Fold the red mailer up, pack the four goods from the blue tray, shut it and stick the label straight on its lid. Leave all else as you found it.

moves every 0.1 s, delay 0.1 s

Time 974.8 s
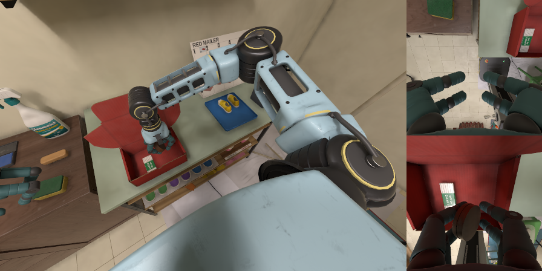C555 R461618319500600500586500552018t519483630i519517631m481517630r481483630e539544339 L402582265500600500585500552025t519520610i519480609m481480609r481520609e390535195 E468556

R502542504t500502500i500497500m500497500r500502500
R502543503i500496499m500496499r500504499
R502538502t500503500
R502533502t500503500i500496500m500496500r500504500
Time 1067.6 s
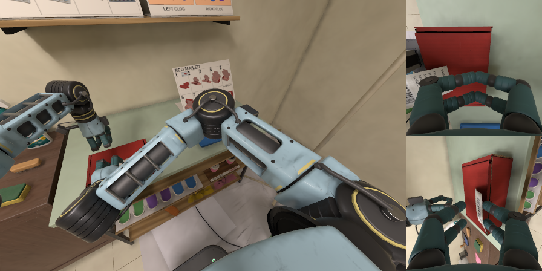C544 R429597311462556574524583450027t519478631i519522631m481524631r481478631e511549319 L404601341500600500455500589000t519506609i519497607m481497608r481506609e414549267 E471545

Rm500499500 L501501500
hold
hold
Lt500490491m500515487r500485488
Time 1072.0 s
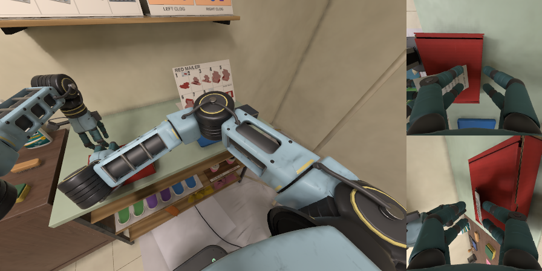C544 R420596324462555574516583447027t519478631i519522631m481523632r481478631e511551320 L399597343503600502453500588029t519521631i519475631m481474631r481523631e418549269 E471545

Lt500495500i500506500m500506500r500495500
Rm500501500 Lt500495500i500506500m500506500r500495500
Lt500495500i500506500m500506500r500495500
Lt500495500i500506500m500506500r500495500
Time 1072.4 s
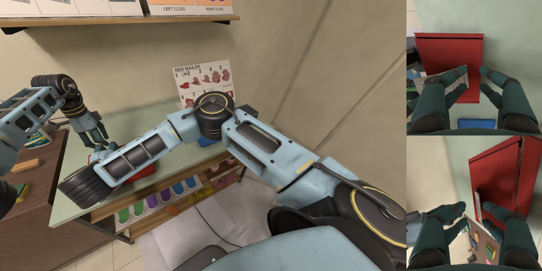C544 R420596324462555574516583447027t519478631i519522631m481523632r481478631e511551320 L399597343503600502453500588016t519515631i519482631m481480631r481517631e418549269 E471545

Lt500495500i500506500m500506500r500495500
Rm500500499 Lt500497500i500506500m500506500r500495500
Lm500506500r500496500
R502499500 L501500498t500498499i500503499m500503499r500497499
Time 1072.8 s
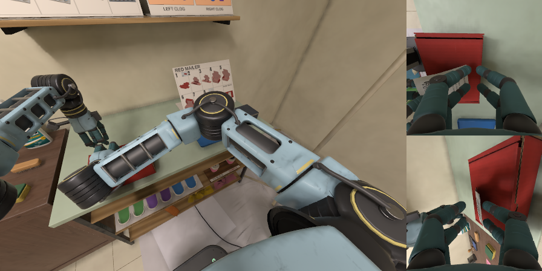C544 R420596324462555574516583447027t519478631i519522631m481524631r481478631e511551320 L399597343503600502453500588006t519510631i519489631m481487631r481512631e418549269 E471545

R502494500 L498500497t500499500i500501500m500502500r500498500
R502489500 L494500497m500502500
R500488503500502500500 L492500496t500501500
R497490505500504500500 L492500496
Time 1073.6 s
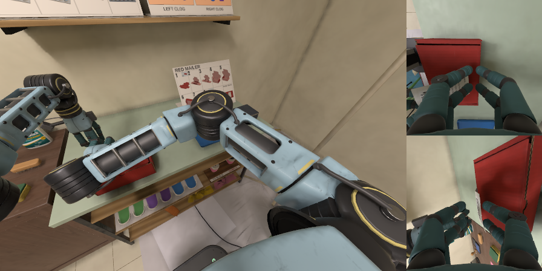C544 R418591326466556576513583445027t519478631i519522631m481524631r481478631e509550318 L396597342503600502453500588005t519510631i519489631m481490631r481510631e419549270 E471545

hold
hold
hold
R502505503500502500500m500500501
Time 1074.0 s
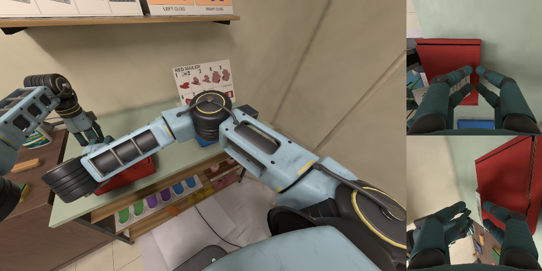C544 R418591327467555577513583446027t519478631i519522631m481524631r481478631e509550318 L396597342503600502453500588005t519510631i519489631m481490631r481510631e419549270 E471545

R501510505500503500500
R501513505
R502514503
R504515499
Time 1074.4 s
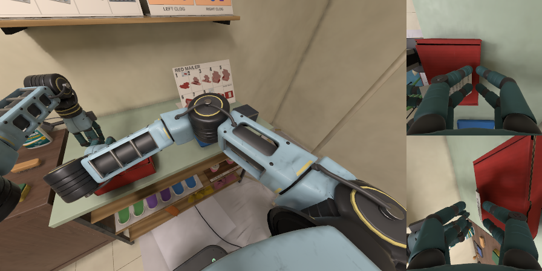C544 R418594328469555577511583445027t519478631i519522631m481524632r481478631e508551317 L396597342503600502453500588005t519510631i519489631m481490631r481510631e419549270 E471545

R505516496 L503501498
R505517494 L508502499
R505518494 L513505500500500501500
R505518494 L520507500499500502500
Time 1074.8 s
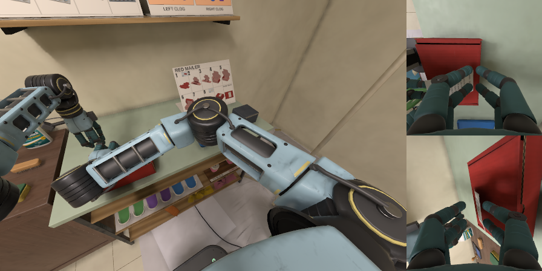C544 R419599327469555577511583445027t519478631i519522631m481524632r481478631e507554317 L397597343503600502453500588005t519510631i519489631m481490631r481510631e418549269 E471545

R505518494m500500499 L524509501
R505517495 L527510501499500502500
R505515496 L528510501
L526510501499500501500
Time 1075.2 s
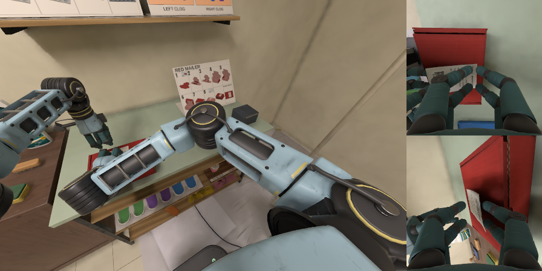C544 R420605325469555577511583445027t519478631i519522631m481524631r481478631e507556316 L404600343501600501454500589005t519510631i519489631m481490631r481510631e417549268 E471545

R503505499 L521510501499500501500
Ri500501501 L514519501
R502502500 L508529500
Ri500503501 L504532500
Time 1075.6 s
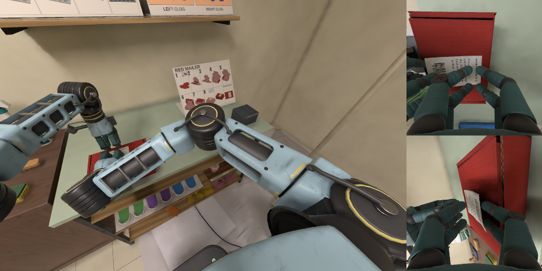C544 R420606325469555577511583445025t519478631i519520630m481524631r481478631e506557316 L409605344500600500454500589005t519510631i519489631m481490631r481510631e417551269 E471545

L502528500
Ri500504501 L501522500
Ri500505501 L501518500
L500517501
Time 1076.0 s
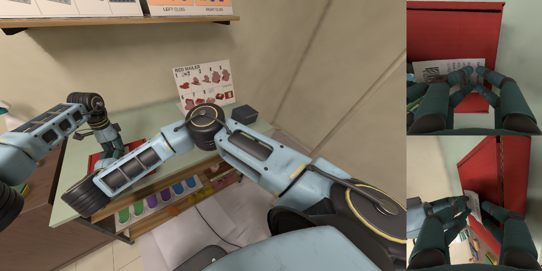C544 R419606326469555578511583446026t519478631i519521631m481524631r481478631e506557317 L409611344500600500453500588003t519510631i519491630m481492630r481510631e416554270 E471545

L500516502m500498501
R501503500i500504501m500499500 Lm500497502
R502503498 Lt500498499i500501500m500501500r500497499
R504504495 Lt500495498i500506498m500506498r500492497
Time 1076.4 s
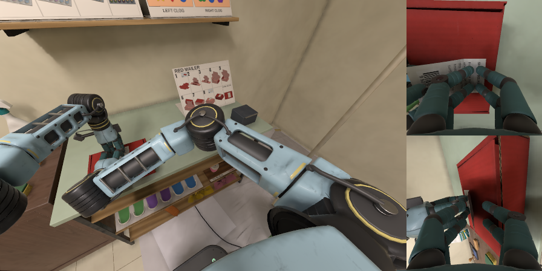C543 R419606325469555578511583446026t519478631i519521631m481523631r481478631e505557318 L409611344500600501453499588003t519510631i519492630m481492630r481510631e417555271 E471545

R506504492m500499500 Lt500494498i500508497m500508497r500490496
R507503490i500506501 Lt500494498i500509497m500509497r500488496
R509502488 Lm500507497r500489496
R507502490i500509502
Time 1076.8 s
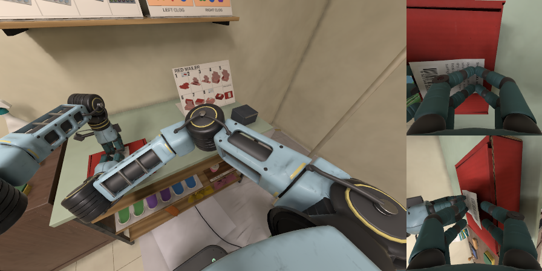C544 R421606322469555577511583446024t519478631i519518630m481522631r481478631e506557317 L409611345500600501453499588000t519507629i519495628m481496628r481508629e417555270 E471545

Lr500490497
Ri500509502
Lt500497499i500505498m500505498r500491497
Ri500510502
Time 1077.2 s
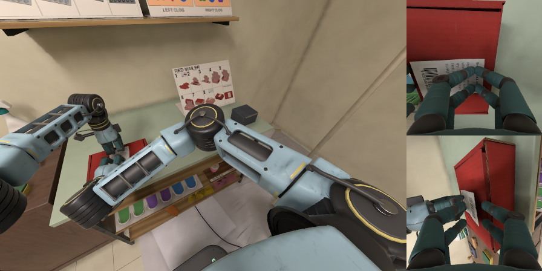C544 R422606320469555578512583446025t519478631i519520631m481522631r481478631e505557317 L409611345499600501453499588000t519507629i519495628m481496628r481508629e417555270 E471545

Lr500492497
R502501500 L501513500
R509496495i500511502 L501505500
R517489491 L501495500
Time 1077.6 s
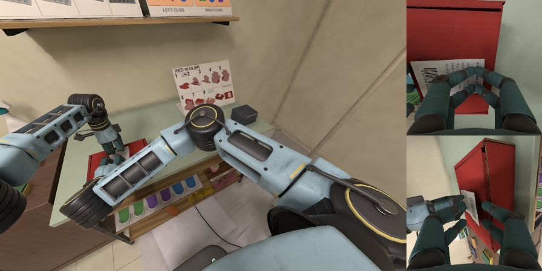C544 R423606320469555577512583446030t519478631i519525632m481522631r481478631e506557317 L409611345500600501453499588000t519507629i519495628m481496628r481508629e417555270 E471545

R527480495i500502500e505477504 L501487498t500501500i500501500m500500499r500496499
R535473501i500495499e510466507 L503480495t500508502i500492502m500491502r500505501
R541469509i500493499e518460511 L509478486t500512502i500486503m500486503r500512502
R543469514 L514484475t500511502m500487503r500512502
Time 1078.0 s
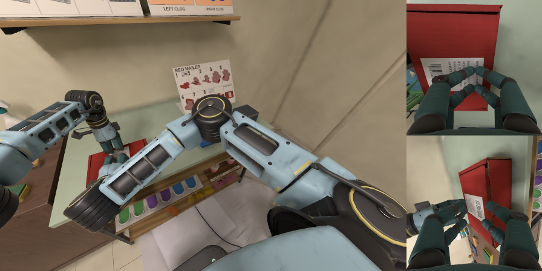C544 R432599318468555577512583445031t519478631i519525632m481522631r481478631e512550321 L410607342500600500453500588008t519513630i519490630m481489630r481511630e415552267 E471545

R538472516i500497499 L518494467m500491501
R531477515 L518504465t500503500i500495500m500495500
R521485510 L515511472r500502500
L510516481
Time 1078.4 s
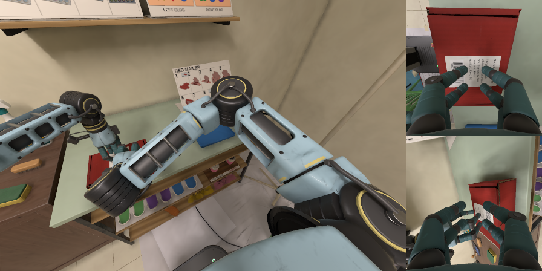C544 R442592322468555577511583445028t519478631i519522631m481522631r481478631e522544326 L415606333499600501454499589024t519520631i519480631m481480631r481519631e404550259 E471545

L506518491
R503500502 L503517496
L502516499
L501515500
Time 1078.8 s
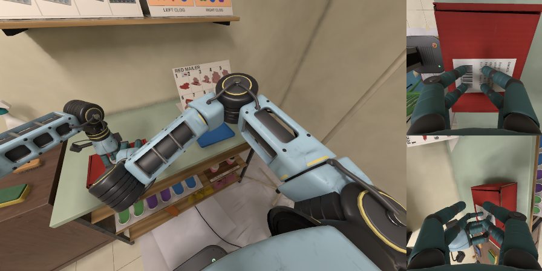C544 R443591323469555577511583445028t519478631i519522631m481522631r481478631e523543327 L416610331500600500454500589024t519520631i519480630m481481630r481520631e402552258 E471545

L501515500
Li500498502m500498502
L500509502
L500502502i500497503m500497503
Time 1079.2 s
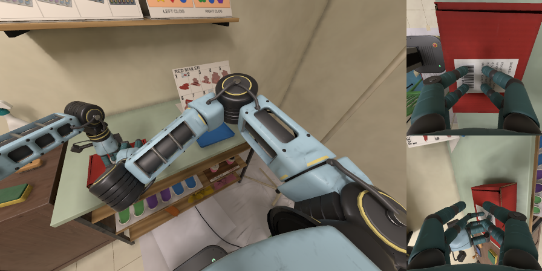C544 R443591324469555577511583446028t519478631i519522631m481522631r481478631e522544328 L416611331500600500454500589022t519520631i519482629m481482629r481520631e402552260 E471545

L500493502i500496503m500496503
L501485501
L501484500i500497502m500497502
Li500500499m500499500
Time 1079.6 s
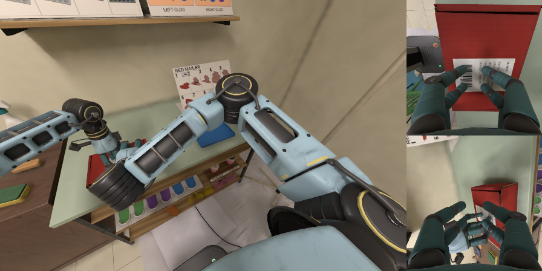C544 R443591323469555577512583445028t519478631i519522631m481522631r481478631e523543326 L416607330500600499454501589026t519520631i519478632m481479632r481520631e403550258 E471545

Li500501499m500501499
hold
hold
hold
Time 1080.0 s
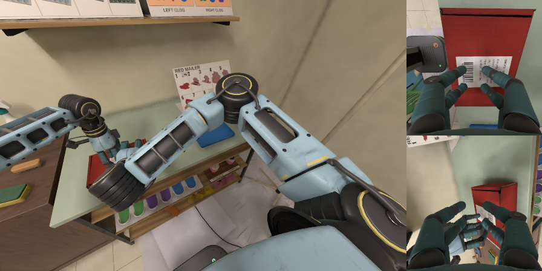C544 R443591323469555577511583445028t519478631i519522631m481522631r481478631e523543327 L416606330500600500454500589025t519520631i519479631m481479631r481520631e402550258 E471545

hold
hold
R515498507497499498500t500488500i500512500m500512500r500488500 L497485496t500512500i500488500m500488500r500512500
R529496516493497495500t500479500i500521500m500521500r500479500 L490470491t500523500i500478500m500477500r500523500
R545492525488495493500 L474464477
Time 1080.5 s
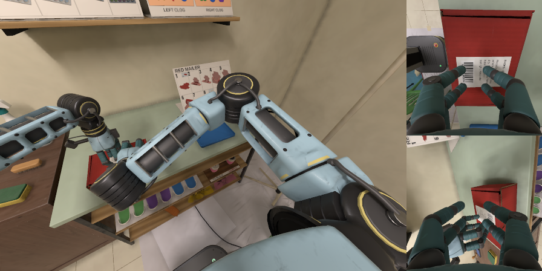C544 R446590324469558576514581443045t519469632i519530631m481530631r481470632e527543328 L415603330500600500453500588043t519530631i519471632m481471632r481528631e402548257 E471545

R555490531486494491500m500513500 L458468464e466481453
R561489533484493490500 L445476452
R562489534484493489500 L438481447t500501500
R563489535483493489500 L435483444
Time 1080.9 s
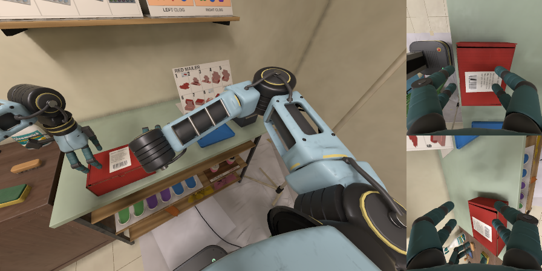C544 R463587334471572563526569433069t519457631i519543631m481542631r481457631e552542333 L400593317500600501454499589069t519543631i519458631m481457631r481542631e392544243 E471545

R562489535483493489500 L437485445
R557490532485494490500e549495491 L444487450
R548492526487495492500e532494491 L453489459
R532495518e513493495 L469493472
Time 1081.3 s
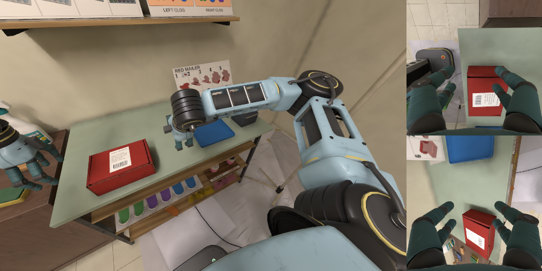C544 R480584343475584548538554425069t519457631i519543631m481543631r481457631e574543330 L381589302500600501454499589069t519543631i519458631m481457631r481543631e385544227 E471545

Re498491499
hold
hold
hold
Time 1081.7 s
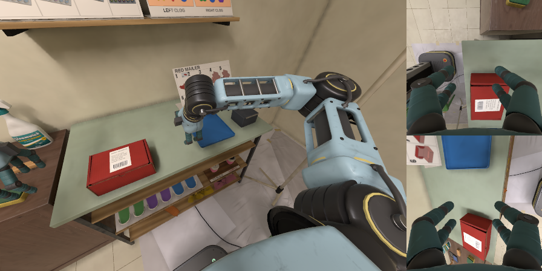C544 R484583346476586544540550423069t519457631i519543631m481543631r481457631e578543329 L377588298500600500454500589069t519543631i519458631m481457631r481543631e384544224 E471545

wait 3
R502502501
hold
hold
L514505507
L528510515t500494500i500505500m500505500r500494500
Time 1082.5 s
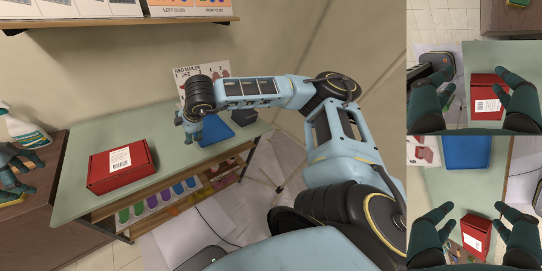C544 R484583346477586545540550423069t519457631i519543631m481543631r481457631e578543329 L377588298500600500453500589069t519543631i519458631m481457631r481543631e384544224 E471545

L544515524t500488500i500511500m500511500r500488500
L555518529t500488500i500511500m500511500r500488500
L561520532t500488500i500512500m500512500r500488500
L563521533t500488500i500512500m500512500r500488500e512500530
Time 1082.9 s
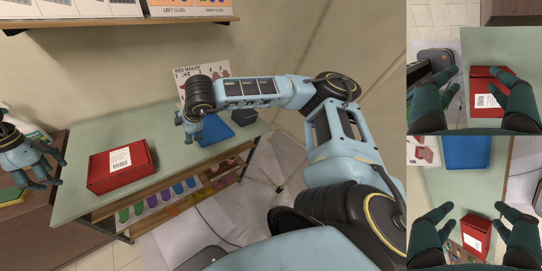C544 R484583346477586545540550423069t519457631i519543631m481543631r481457631e578543329 L392593306500600500454500589046t519531631i519468631m481467631r481531631e386545233 E471545

L562524533t500488500i500513500m500512500r500488500
L559527531501501500500t500488500i500513500m500513500r500488500
L551530526t500489500i500513500m500513500r500488500
L540531520t500495500i500506500m500506500r500495500
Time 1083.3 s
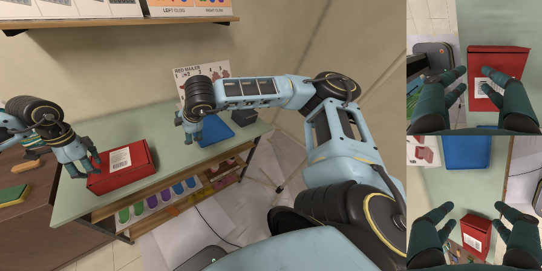C544 R484583346477586545540550423069t519457631i519543631m481543631r481457631e577543329 L410601316499600499454500589018t519516631i519482632m481481632r481518631e392546245 E471545

L525528512t500496500i500506500m500506500r500495500
L513524506t500497499i500505498m500505498r500496499
L505519502t500493497i500510496m500510496r500491496
L502516500t500499500i500501500m500502500r500498500
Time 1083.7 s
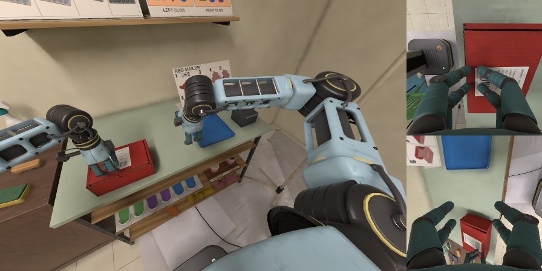C544 R484583346477586545540550423069t519457631i519543631m481543631r481457631e577543329 L416609319499600500454500589005t519511630i519490630m481488630r481512630e395549249 E471545

L501514500t500501501
L501512500
L501511500i500496501
L501511500t500502501m500496502
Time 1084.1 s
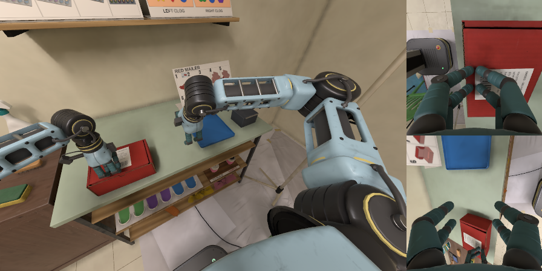C544 R484583346477586545540551423069t519457631i519543631m481543631r481457631e577543330 L416611320499600501454499589003t519511631i519491630m481491630r481511631e394551250 E471545

Li500495502r500501501
Lt500503501i500494502m500495502
hold
R501502502 Li500493503m500494503r500502501
Lt500504501
Li500492503m500494503
R499504502500499501500t500505500i500494500m500494500r500506500 L501510500m500493503
R490514503500494508500t500512500i500488500m500488500r500512500 L501504500t500504502i500491504r500503502
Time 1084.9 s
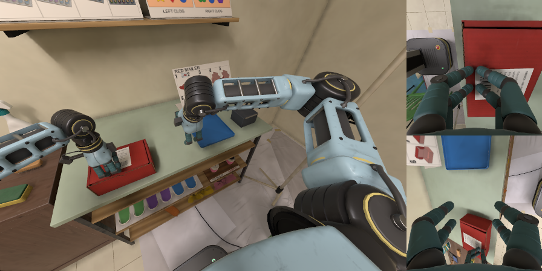C544 R484584346476586545540551423068t519458631i519542631m481542631r481458631e577543330 L415611320500600501454499589005t519512631i519491630m481490630r481511630e394551250 E471545

R479527505500487516500i500488500m500488500 L502497500m500492504
R467541507500481526500t500512500i500488500m500488500r500512500 L502489500i500490504
R459551507500476533500t500512500i500488500m500488500r500512500 L499484498502500500500t500509501i500484503m500486503r500509501
R455556505500473538500t500512500i500488500m500488500r500512500 L485486493514504500500t500505499i500489500m500489500r500506499
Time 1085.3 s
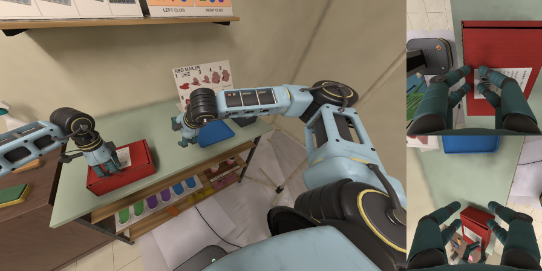C544 R475593347452579538540558429039t519473631i519528631m481528631r481471631e582551328 L416608319500600501454499589018t519516632i519482633m481483633r481514632e395549249 E471545

R453559504500472539500t500503499i500496499m500496499r500504499 L468492487528508499500t500502499i500498499m500497499r500504499
R454561504500475535500t500510496i500484495m500484495r500516495 L449500481544512499500t500499499i500504498m500503498
R456562503501480528500t500503499i500496499m500496499r500505499 L438505476554515498500
R466555501501487519500t500512497i500484495m500484495r500516495 L438506475556516499500
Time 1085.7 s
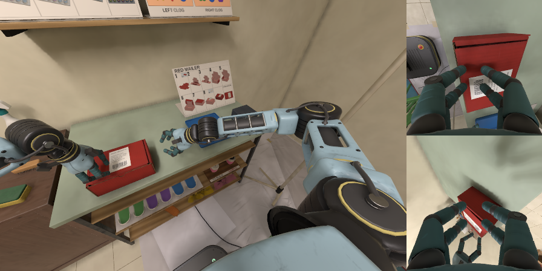C544 R458611349419555520534572439016t519483629i519516629m481516629r481484629e580565328 L403607316504593537463466587022t519518631i519480632m481480632r481518631e383553224 E471545

R476546499t500499502i500502502m500502502r500498502 L443505476554515499500
R485536498t500503500i500494499m500494499r500506499 L452507480548514499500
R493524499t500495502i500506503m500507503r500494503 L461514487540510500500
R497514500i500505502m500505502r500495502 L467524493532506501500
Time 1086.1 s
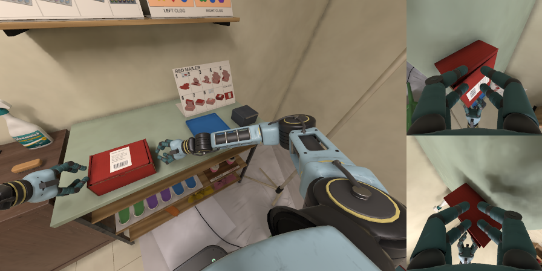C544 R452623348413547515531575442011t519485630i519512629m481512629r481488629e574574329 L388608311517561577475427563021t519518631i519481631m481482631r481518631e382559196 E471545

L471533497526502502500
L481539500517500502500
R500502500 L492541504510499501500
R496501498 L504531507
